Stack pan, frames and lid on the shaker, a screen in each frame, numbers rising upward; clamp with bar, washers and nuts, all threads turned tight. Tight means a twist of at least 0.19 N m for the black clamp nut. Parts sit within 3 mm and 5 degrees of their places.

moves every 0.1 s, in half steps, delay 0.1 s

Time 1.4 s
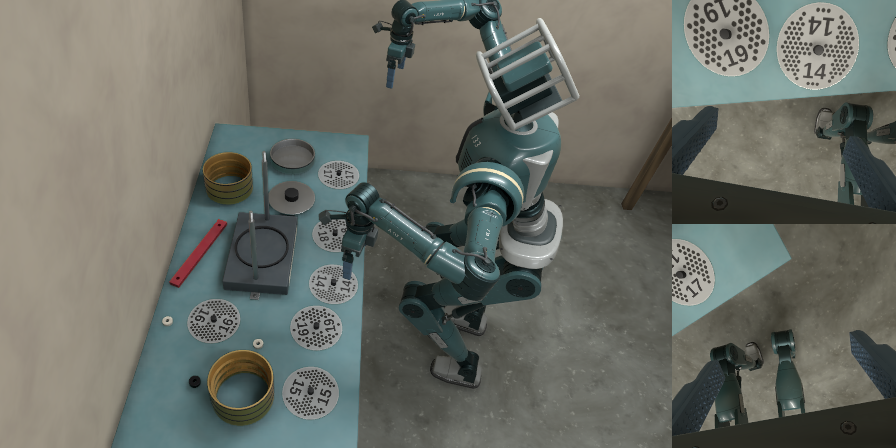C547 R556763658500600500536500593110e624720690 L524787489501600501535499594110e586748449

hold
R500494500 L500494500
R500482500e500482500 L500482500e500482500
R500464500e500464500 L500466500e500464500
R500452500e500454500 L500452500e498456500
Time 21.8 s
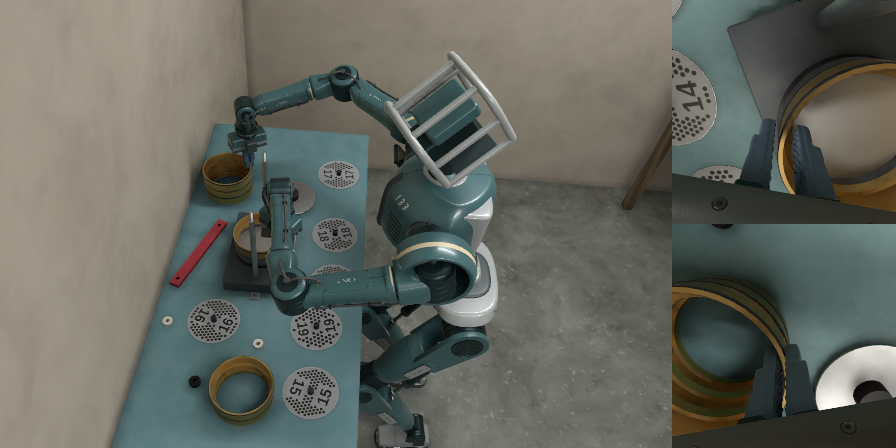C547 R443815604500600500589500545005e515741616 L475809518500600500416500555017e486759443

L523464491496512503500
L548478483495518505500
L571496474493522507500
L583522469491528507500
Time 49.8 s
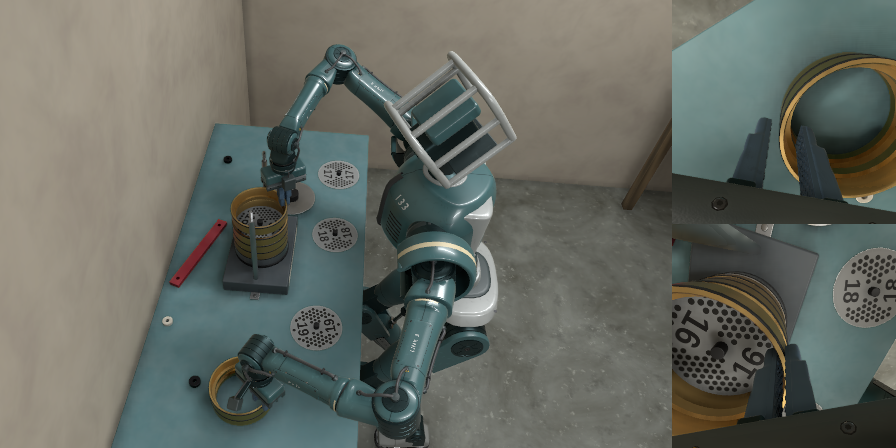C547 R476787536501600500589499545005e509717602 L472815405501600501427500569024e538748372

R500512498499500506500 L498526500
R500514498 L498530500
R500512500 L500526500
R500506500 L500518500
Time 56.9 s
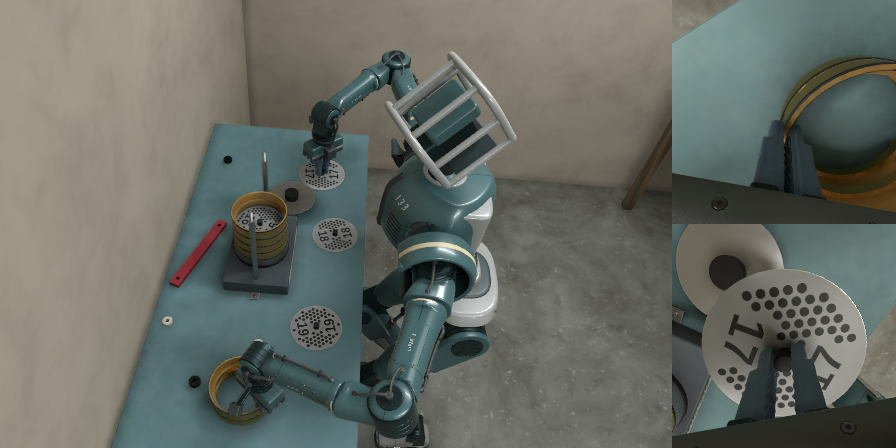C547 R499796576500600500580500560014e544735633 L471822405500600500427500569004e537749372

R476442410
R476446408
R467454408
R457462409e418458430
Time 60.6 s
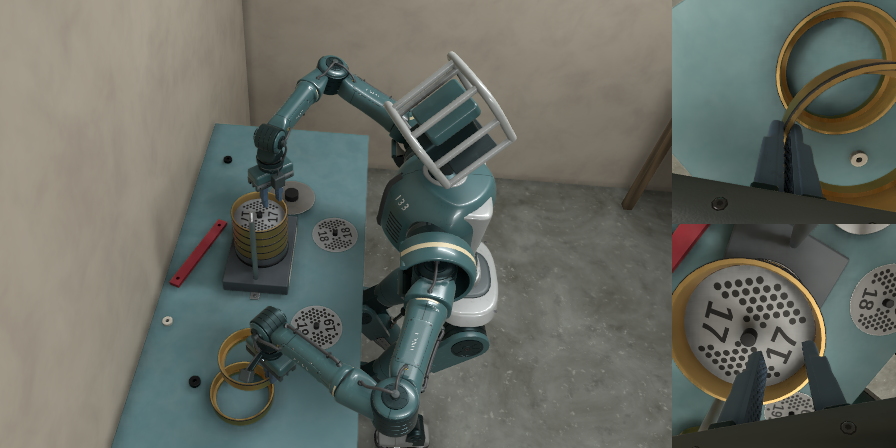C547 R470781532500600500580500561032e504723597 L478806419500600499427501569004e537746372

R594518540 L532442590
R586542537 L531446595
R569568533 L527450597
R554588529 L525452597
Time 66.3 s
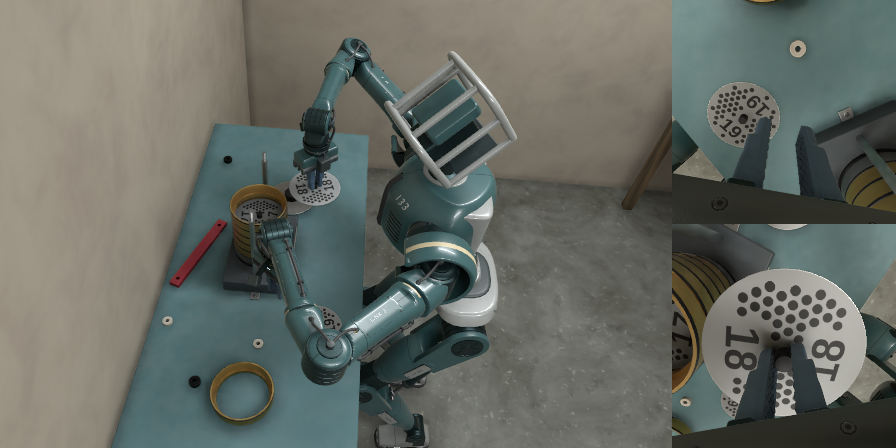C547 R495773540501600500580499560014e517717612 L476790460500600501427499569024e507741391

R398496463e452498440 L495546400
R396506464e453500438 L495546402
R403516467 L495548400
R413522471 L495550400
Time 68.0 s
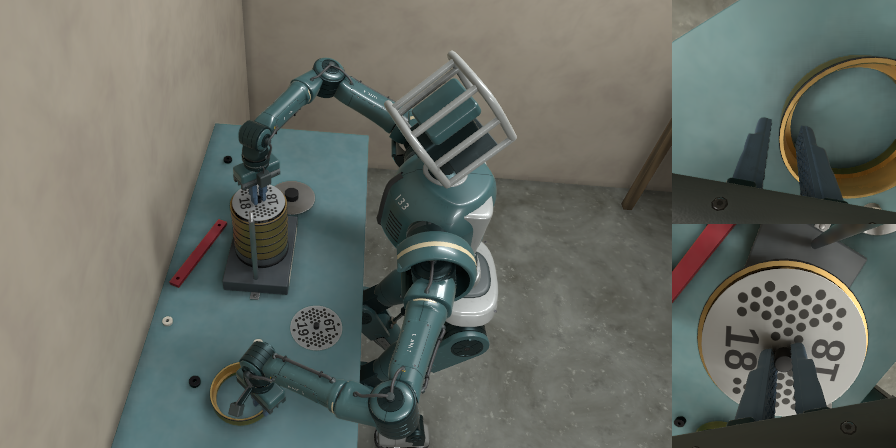C547 R460779527501600500580500560014e500722590 L472824405500600500427500569017e536750372

R500528500 L500524500
R500520500 L500516500
R500512500 L500510500
R500506500 L500506500
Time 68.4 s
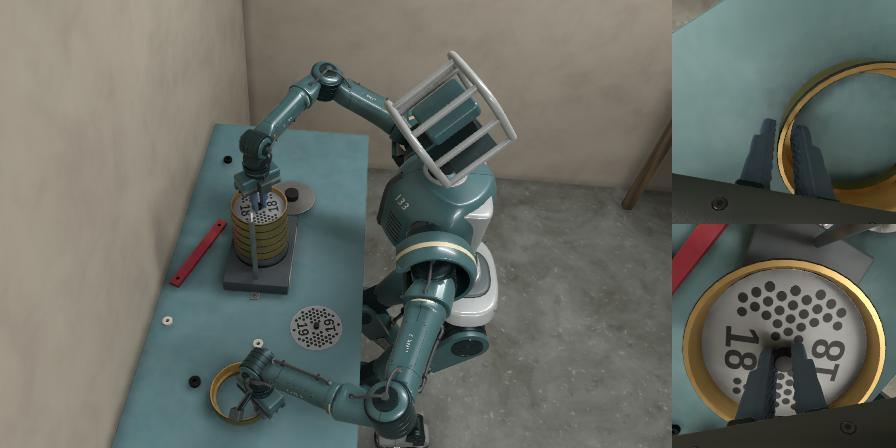C547 R460784527501600500580500560014e500724591 L471829406500600500427500569017e536751373

hold
hold
R500502500500498500512 L500500500500500498484
hold
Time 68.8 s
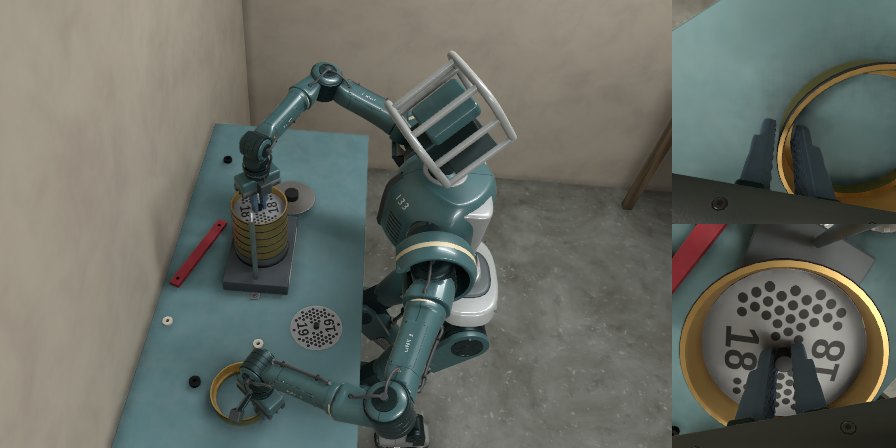C547 R460785527501600500580500560015e500724591 L471829405500600500427500569016e535751373

R500500500500500500500
hold
R500496500 L500498500
R500484500 L500488502
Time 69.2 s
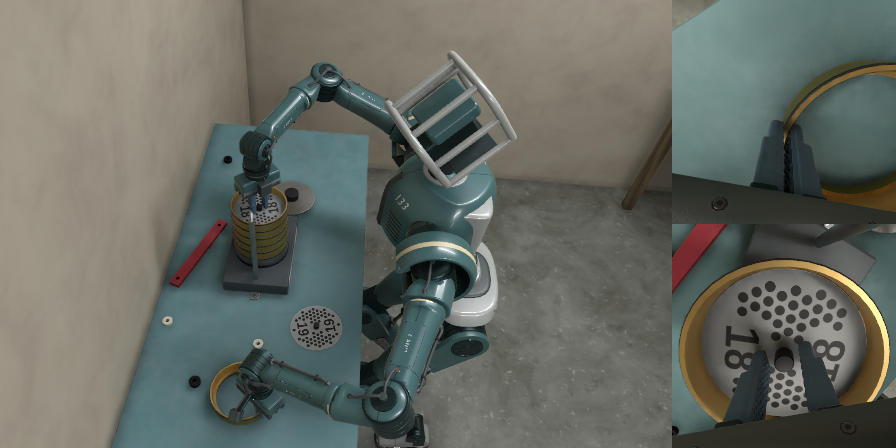C547 R460785527500600500580500560026e500724591 L471829405501600500427500569004e535751373

R500472502500500500532 L503474508
R505462505 L510458527e507484495
R512462515 L518446546e502482498
R527466533e525478533 L523436566502500502500
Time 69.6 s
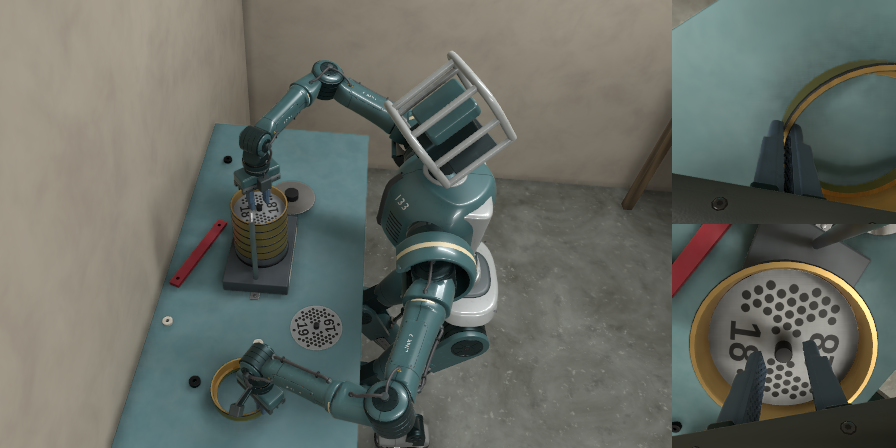C547 R460779528500600500580500560042e501721592 L473823409501600500427501569004e536748373

R542474555 L528434575
R556482573 L529432581
R564490582 L529432581
R566504582 L527430579
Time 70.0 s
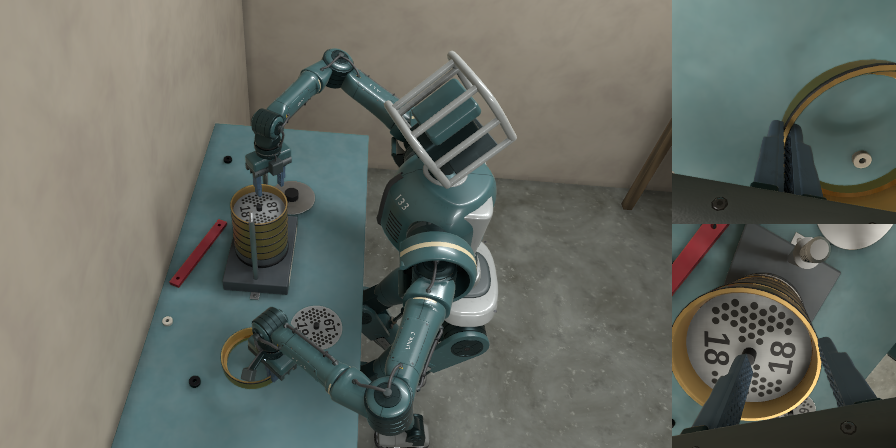C547 R470774540500600500580500560058e511720607 L479809425501600500427501569004e533746374

R563520580 L528430575
R553544576 L526428575
R538564570e553534551 L527428577
R517578566e546536542 L527432579
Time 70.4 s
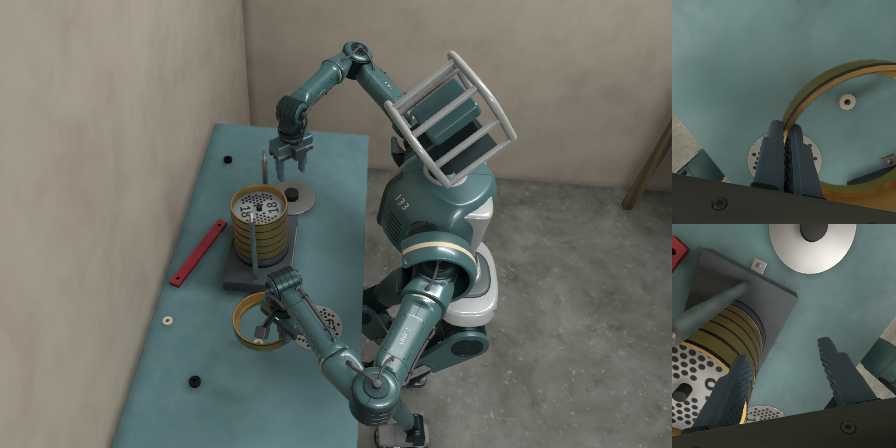C547 R482780557500600499580500560058e524726621 L485794441501600500427501569004e524743378

R503584564 L527436579
R493586566 L529440583e440462548
R487584566 L530444587
R485584565 L532450588
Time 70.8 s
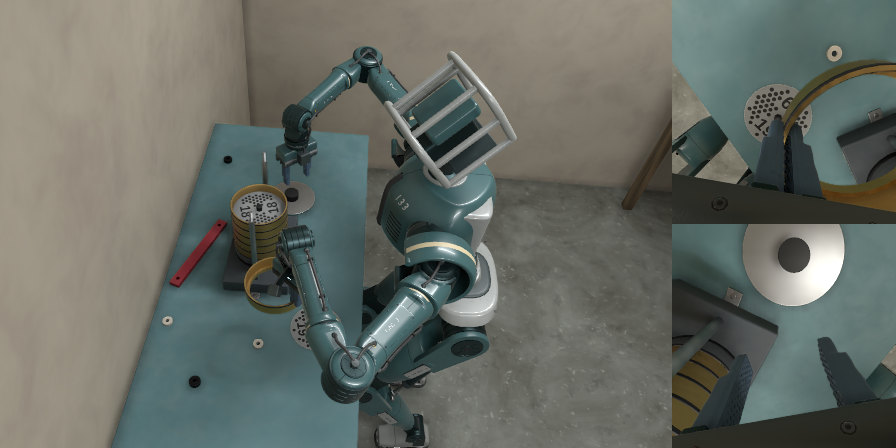C547 R482798571501600499580500560058e532734628 L491781458501600500427501569004e510736388

R484586563 L530452591
R484584559 L525456594
R487576550 L521460598
R492560533 L512466601
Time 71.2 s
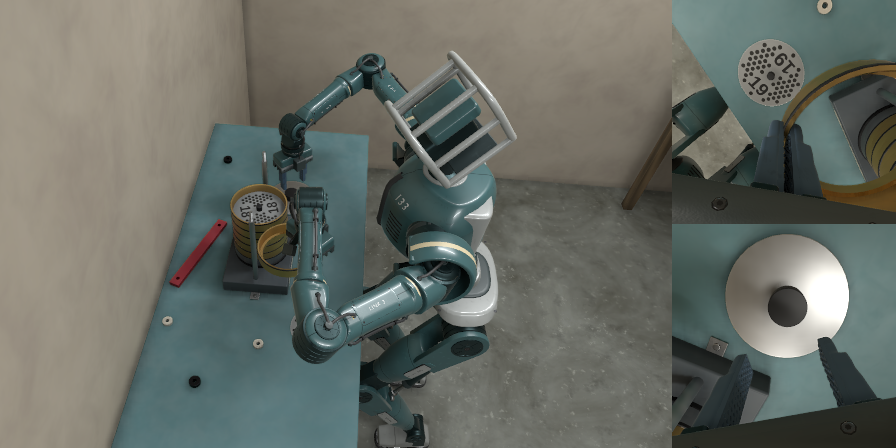C547 R479816584501600499580500560058e535741630 L497772477501600499427502569004e497728406

R496544519 L502470601502500502500
R497522508 L483476599
L464484596
R500500498 L443496584e483492581
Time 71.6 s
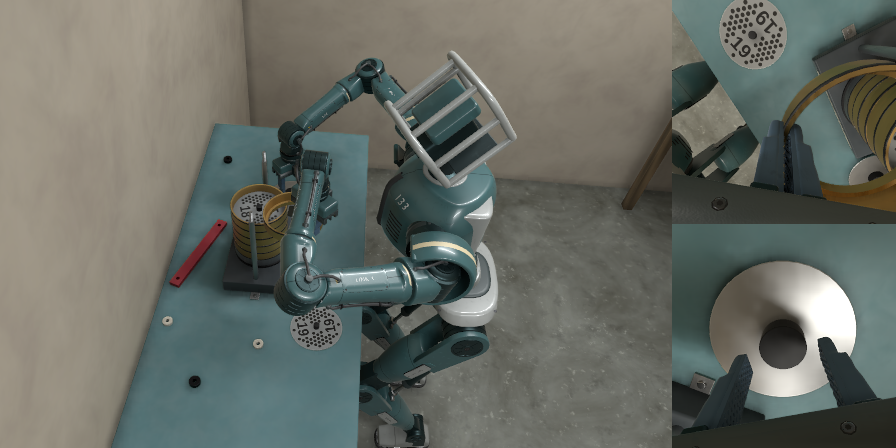C547 R478824587501600500580500560058e535743630 L496766499501600499427501569004e490723427

R500500498e498494498 L425504571e489498566
L416514554
L421520541
L439524526
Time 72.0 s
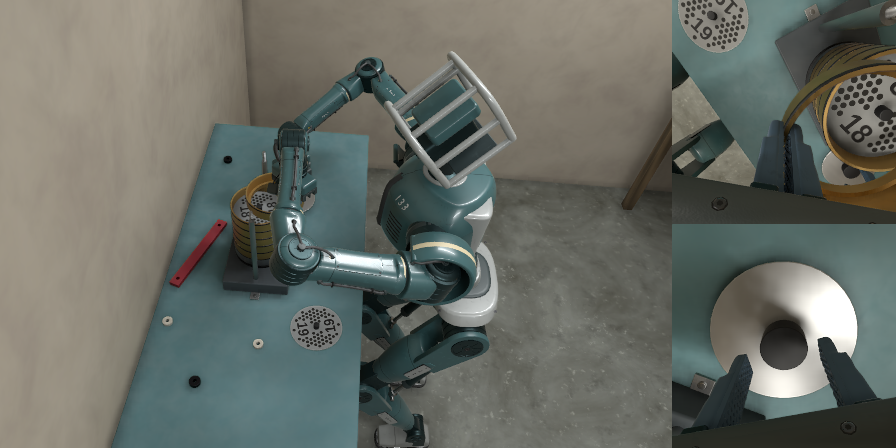C547 R478824587500600500580500560058e534742630 L481768513501600499427501568004e488724440

L461524513
L482516502
hold
hold
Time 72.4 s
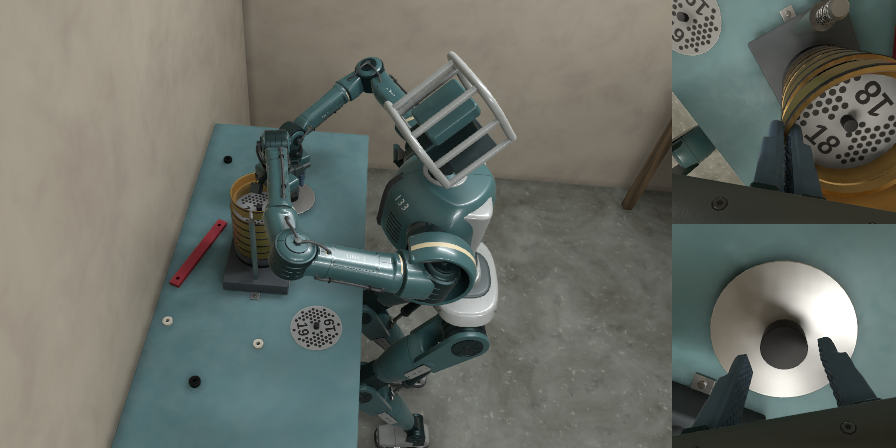C547 R478824587501600500580500560058e534742630 L474772516501600500427501569004e487726442

hold
hold
R500514500500500500496 L496506499502500502500
R500530500 L494514497503500504500
R500534500 L496516497
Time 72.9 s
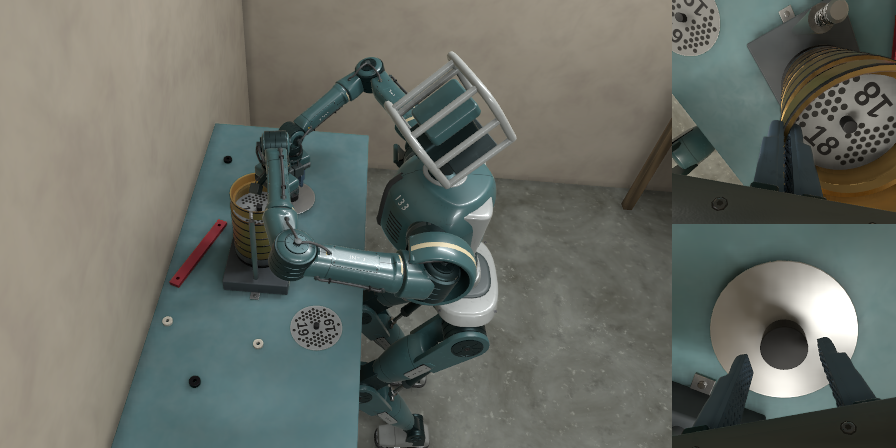C547 R478824587500600500580500560054e534743629 L474772516500600500427500569004e487727442

R500528500 L500512498
R500518500 L500508500
R500512500
L500502500
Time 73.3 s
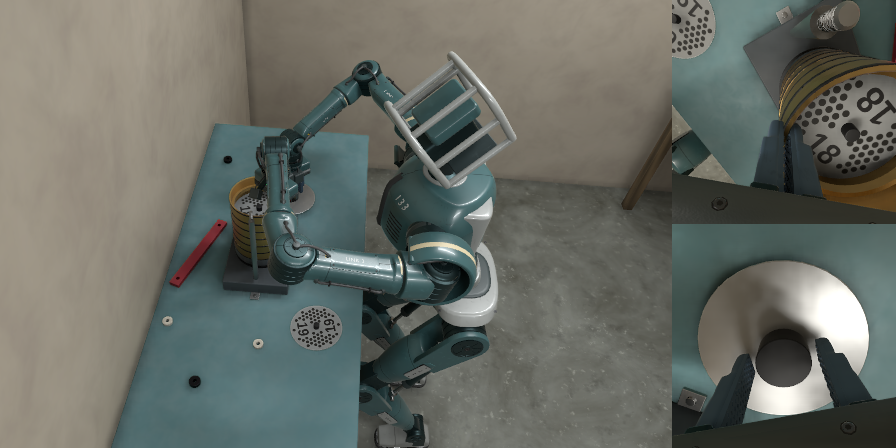C547 R478831587501600500580500560054e532745629 L473776515500600500427499569004e486728441

R500502500
L500500500
R500500500500500500460 L500502500500500500512
R500500500500500500460
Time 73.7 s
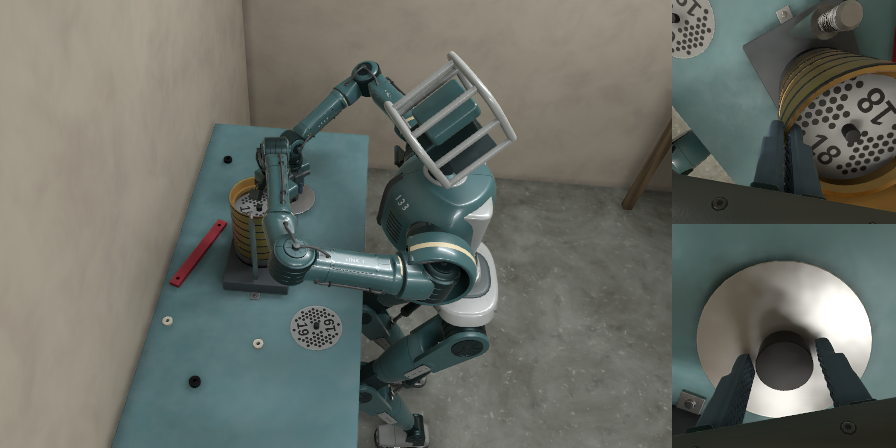C547 R478831587501600500580500560053e532745629 L473776515500600501427499569004e486729441

R500500500500500500460
R500500500500500500490
R500500500500500500490 L498496500
R500500500500500500490 L498484500
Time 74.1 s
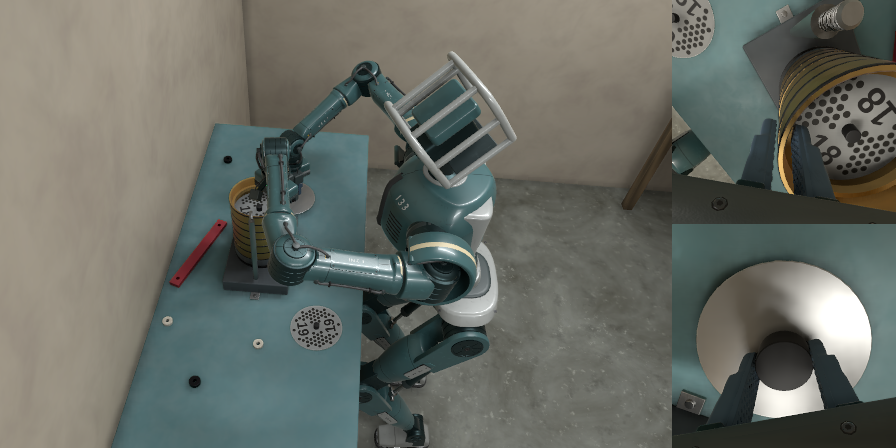C547 R478831587501600500580500560043e532745629 L473776515500600501427499569016e486729441

L502472498500500500517
L507468491
L513472478
L528486456
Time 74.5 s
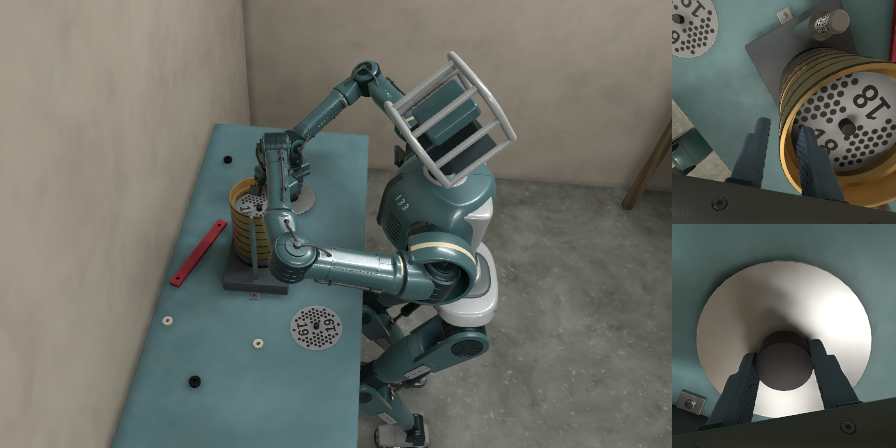C547 R478831587501600500580500560043e532745629 L474771515500600501427499569030e487726440

L542504436e511496430
L548528425
L548550423
L541572432
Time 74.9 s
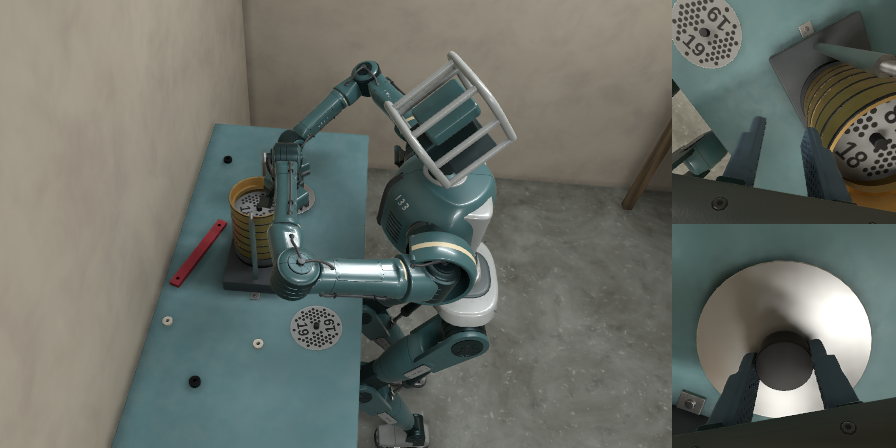C547 R478831587501600500580500560043e532745629 L483773500499600501427499569033e490728422

L535584443
L533590449498500498500
L531592449
L533590447
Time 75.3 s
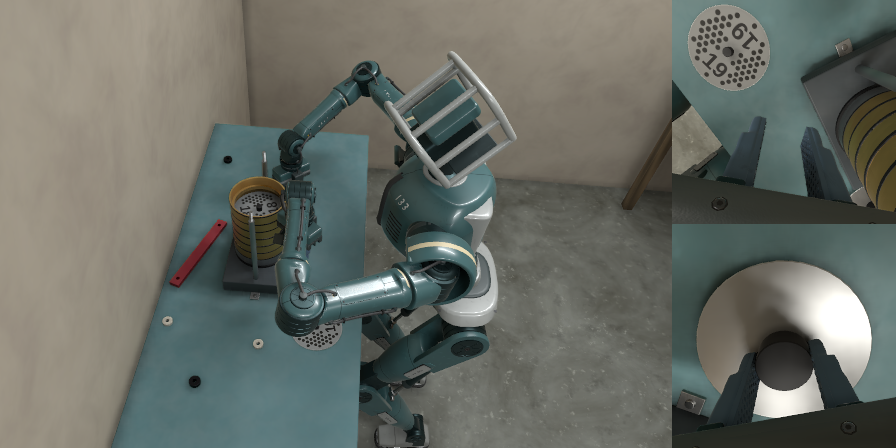C547 R478831587501600500580500560043e532745629 L491791488500600500427500569033e493738411

L535586443e529540444
Re500500500 L535586443e533538447
L531586445e534538451
L528584450
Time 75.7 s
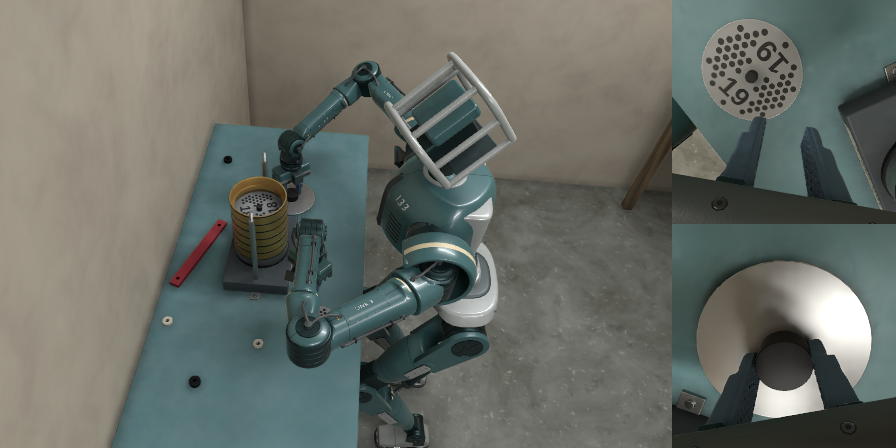C547 R478831587501600500580500560043e532745629 L498810476500600501427500569033e500747399

L523580459
L514566472
L508544485
L503522494
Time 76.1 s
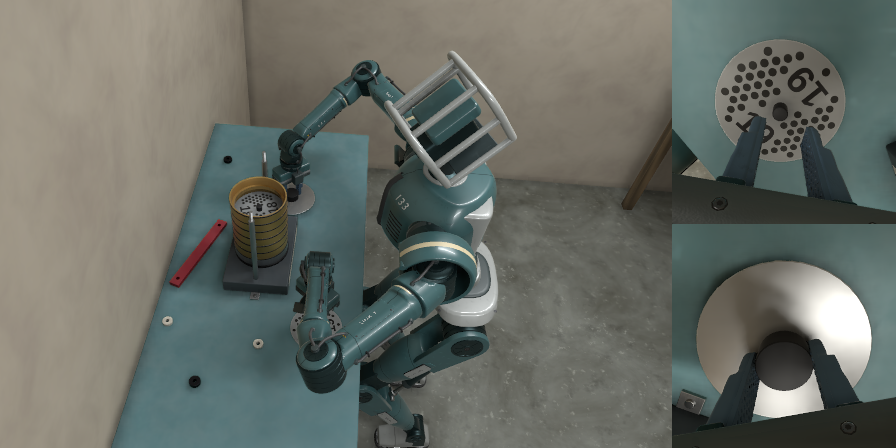C547 R478831587501600500580500560043e532744628 L502825469500600501427500569033e505754394

hold
L498500500
hold
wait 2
L500514500500500498494
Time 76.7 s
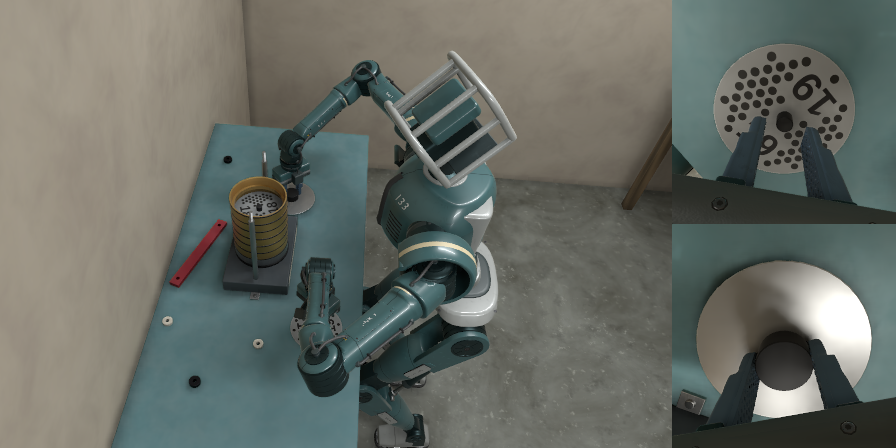C547 R478831587501600500580500560043e532744628 L502827468500600501427500569033e505754394

L500528500
L500530500498500498500
L500524502
L500516500
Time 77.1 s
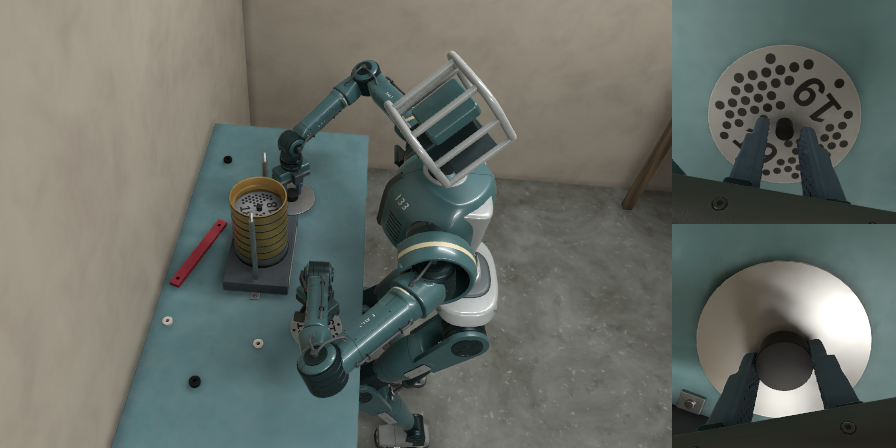C547 R478831587501600500580500560043e532744628 L502832468501600500427501569027e504757396

L500508500
L500504500
hold
L500500500
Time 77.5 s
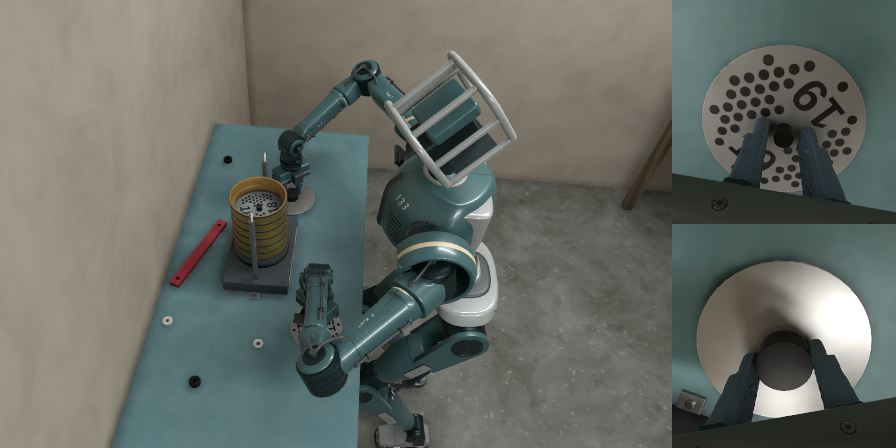C547 R478831587501600500580500560043e532744628 L502834468501600500427501569027e504758396

L500498500500500500474
hold
hold
hold
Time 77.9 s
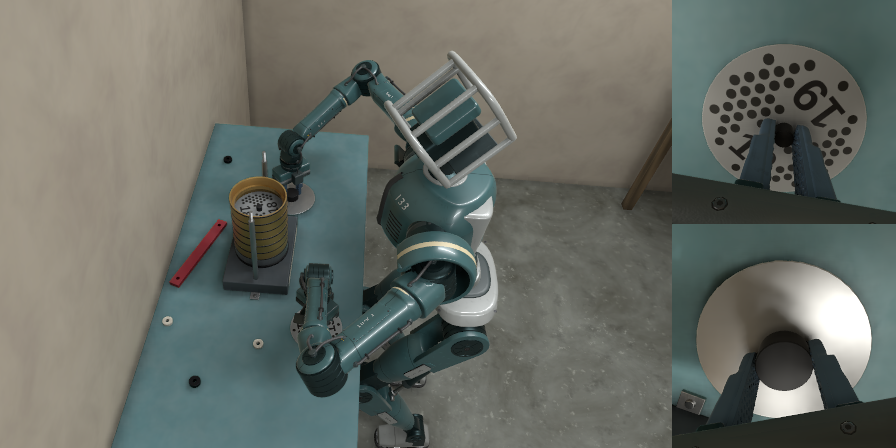C547 R478831587501600500580500560043e532744628 L502833468501600500427501569015e504758396

L500498500
L498486500
L499468504
L496444519e485472510
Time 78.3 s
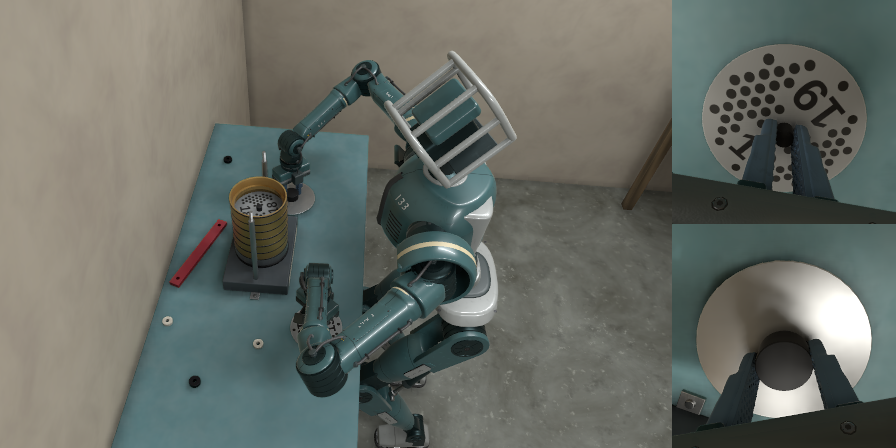C547 R478831587501600500580500560043e532744628 L502831468501600500427501569015e504757396

L492426531e475460522
L490412542500500500500
L488408546
L484406549
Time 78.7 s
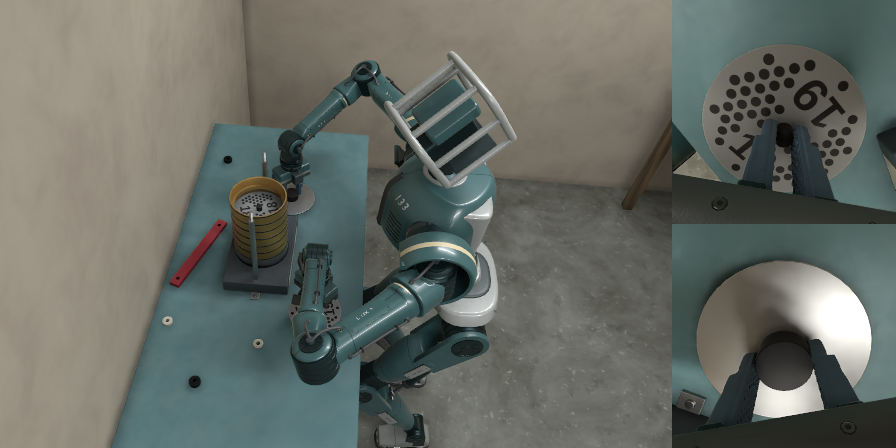C547 R478831587501600500580500560043e532745628 L500815475501600500427501569015e498748402

L482404547
L480404547
L480404547e480446543
L480404547e484440545
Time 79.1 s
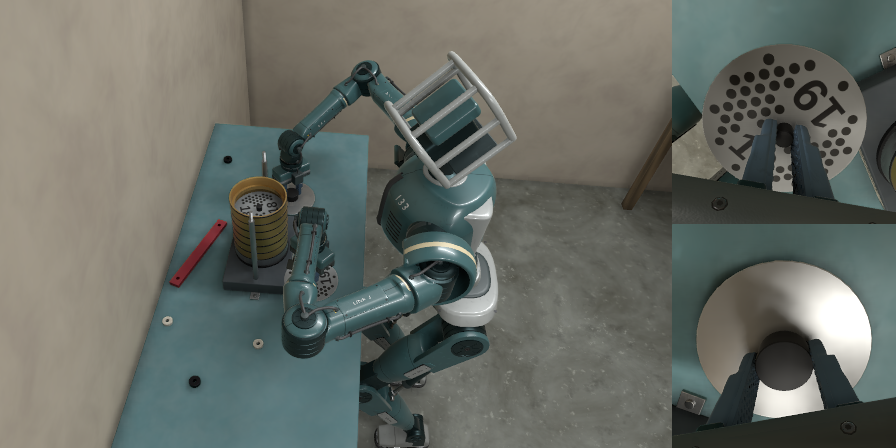C547 R478831587501600500580500560043e532745628 L496795485501600499427501569015e493738411

L482404547
L485408551
L485412556
L480426563
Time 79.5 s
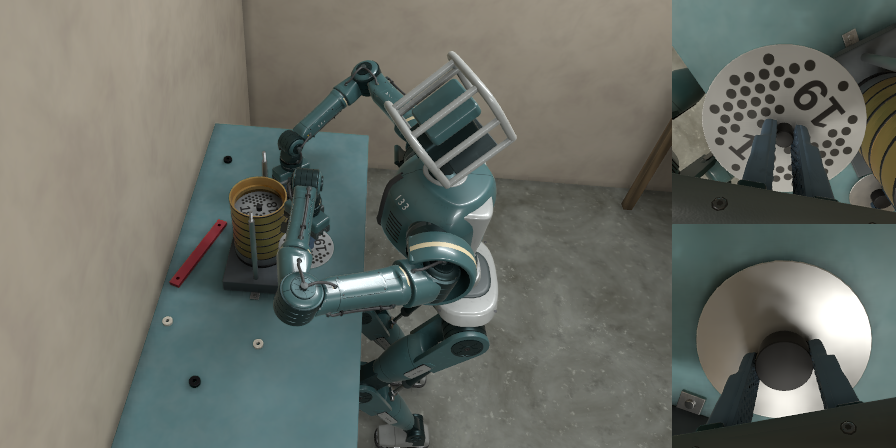C547 R478831587501600500580500560043e532745628 L493777494501600499427501568015e491729419

L471444569
L451466571502500502500
L433482574
L419496570
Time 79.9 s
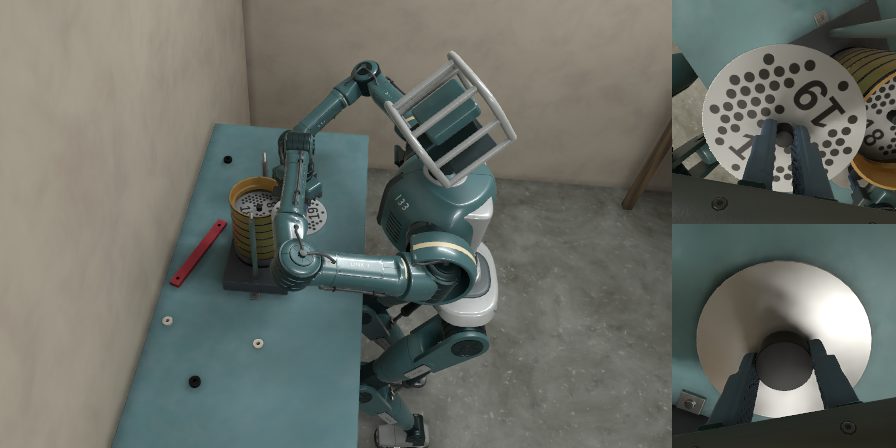C547 R478831587501600500580500560043e532745628 L484764510501600499427501568015e488722438

L414506566
L415514558
L422520551
L442524536
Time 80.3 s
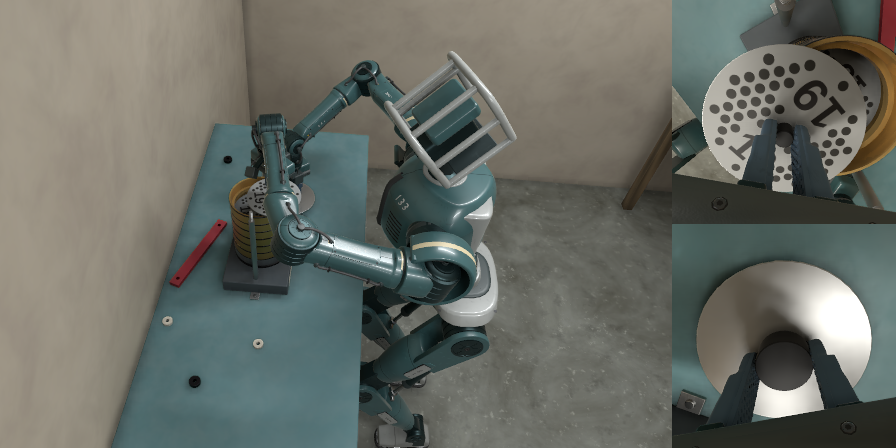C547 R478831587501600500580500560043e532745628 L467765524501600500427501568015e488724455

L464526521
L483518506
hold
hold
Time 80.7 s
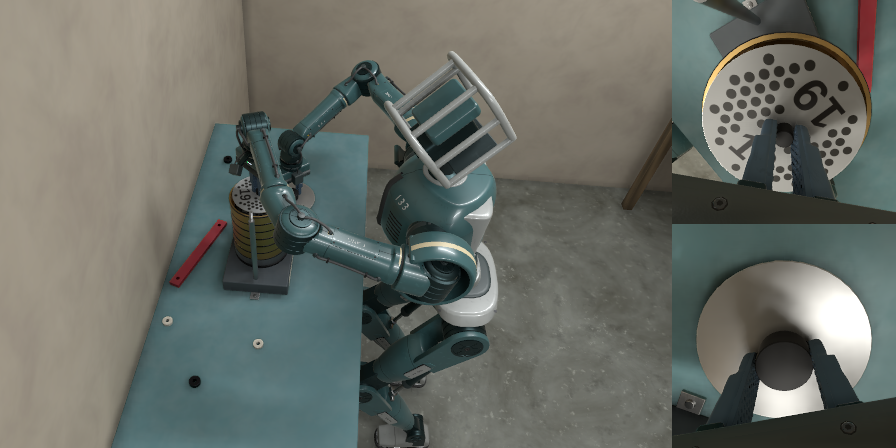C547 R478831587501600500580500560043e532745628 L461769528500600500427500568015e488726458

L500500500
L498502500
L498516500e498502502
L498530500e498506498
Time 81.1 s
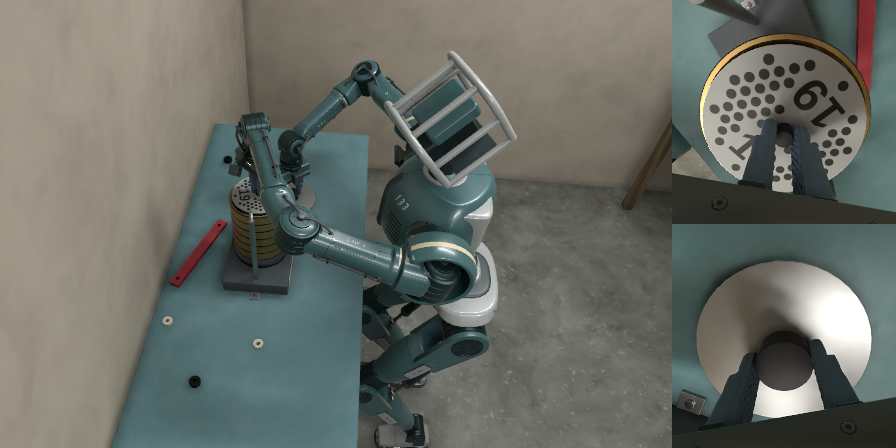C547 R478831587501600500580500560043e532745628 L460771528500600500427500568015e488726458

L498534500
L498530500
L500520500
L500512500
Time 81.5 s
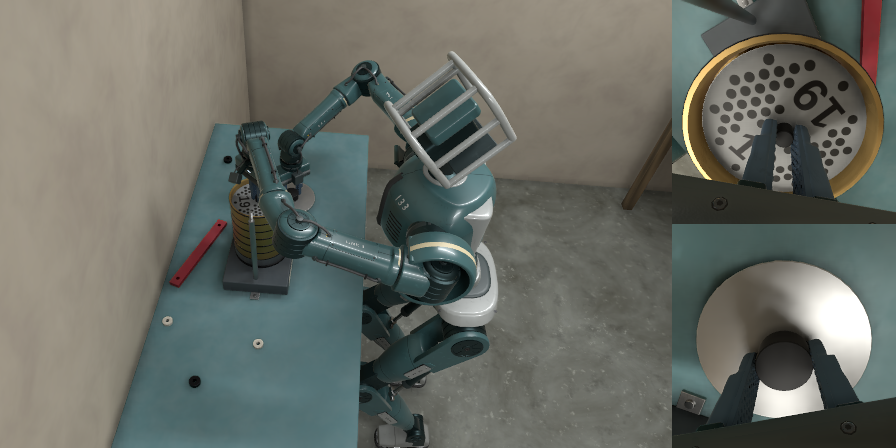C547 R478831587501600500580500560043e532745628 L460777528500600500427500568015e487729458

hold
L500504500500500500512
hold
L500502500
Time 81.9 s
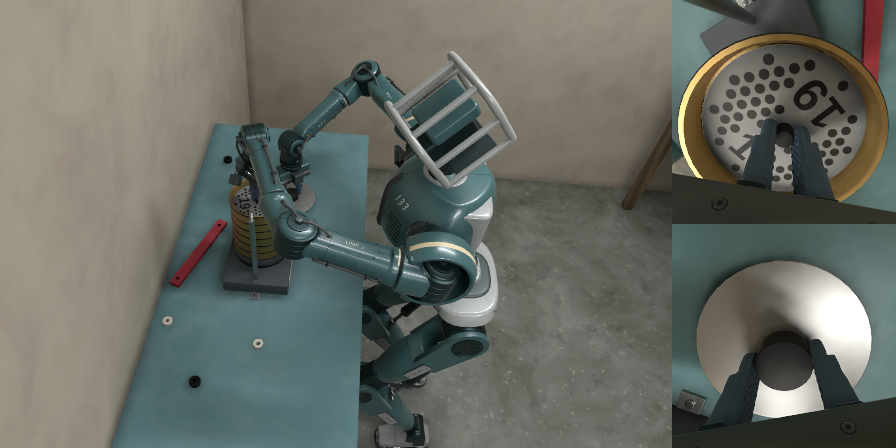C547 R478831587501600500580500560043e532745628 L460778528500600500427500568024e487730458

hold
R500498500 L500496500
R502484498 L500484500
R503466494 L500470498500500500514
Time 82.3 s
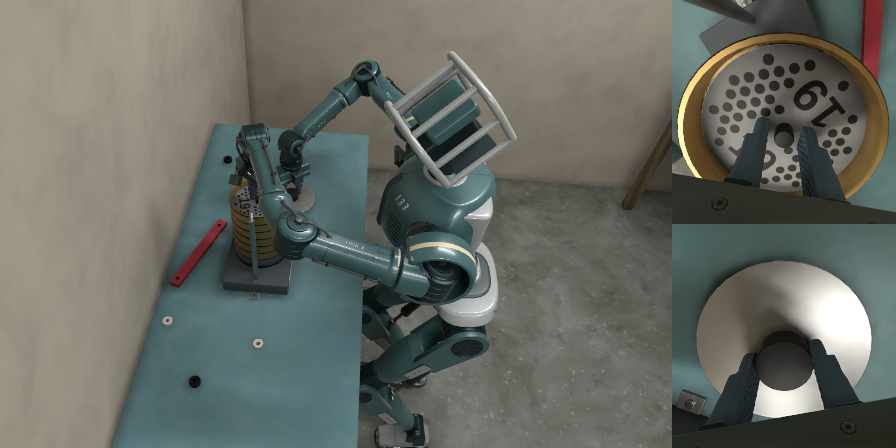C547 R478830587501600500580500560043e532744629 L460777528500600500427500568027e487729458

R508442483 L493460495498504502500
R516422470 L484460488496508503500
R521408463 L462466473495514505500
R523402461 L438476456495522507500
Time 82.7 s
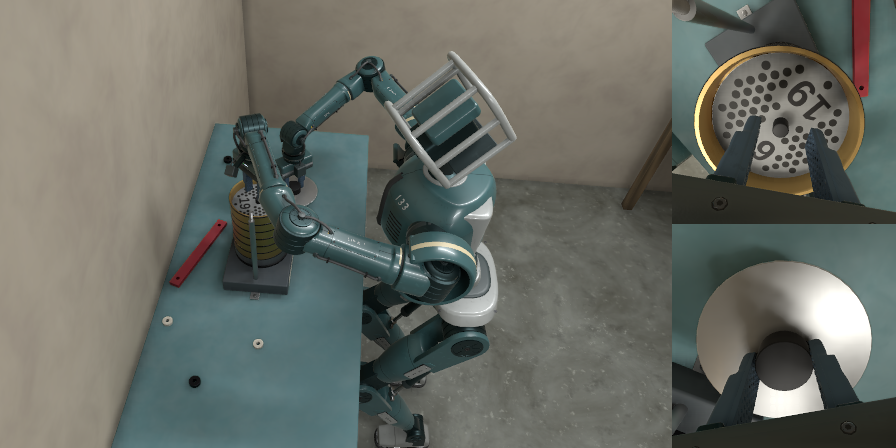C547 R481815581500600500580500560043e535740630 L456769525498600498431500573041e488725458

R525400460e504464497 L420490442493528509500
R525398460 L413506435491530511500
R525398462 L414526433491530511500
R523398461 L421546436493530511500e492518471
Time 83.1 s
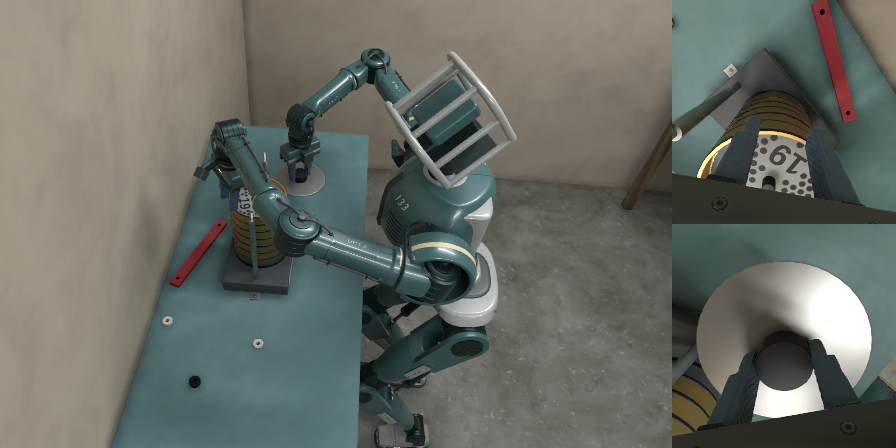C547 R485796574500600500580500560043e536735630 L441768514491599494446500584041e488725456

R522402457 L431566441494530513500
R522404451 L440578444494532513500
R518410439 L444580445496532513500
R512418428e460444461 L442578445496530513500
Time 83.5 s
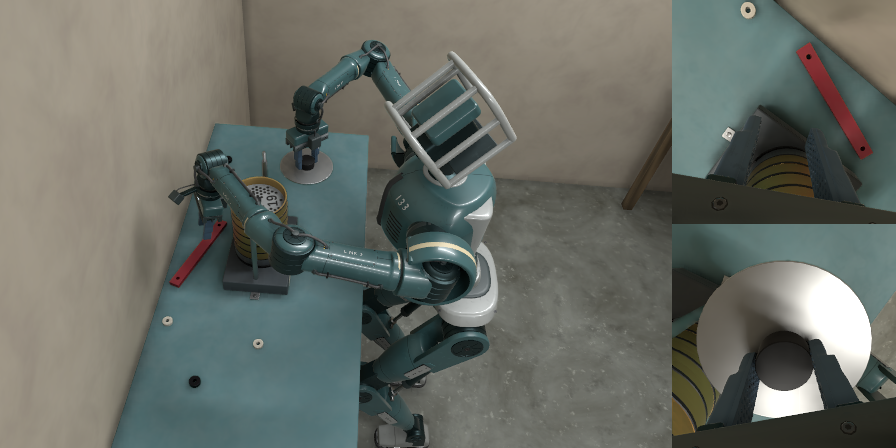C547 R491773563501600500580500560043e532724625 L425785500480598493469500595041e485734447

R501434415e448442446 L444576441498530514500
R486448409e439448434 L445576439498530514500
R461468408e433460424 L449578436498530512500
R438482416e433474420 L453578438498530512500
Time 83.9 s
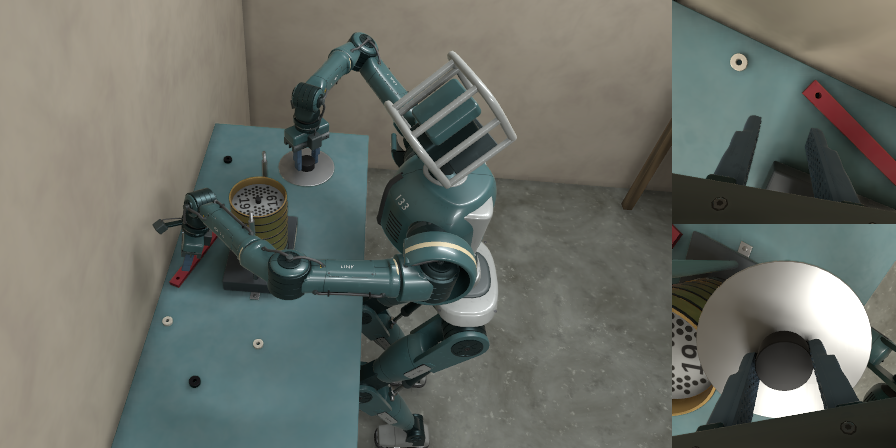C547 R489762546501600500580499560043e523715616 L415799489471596497488500599041e485740440

R420496428e437488422 L457580437500530514500
R409506440e443498425 L461580439502528514500
R405514454e450506432 L466578442502528512500
R411520466 L471574449502526512500
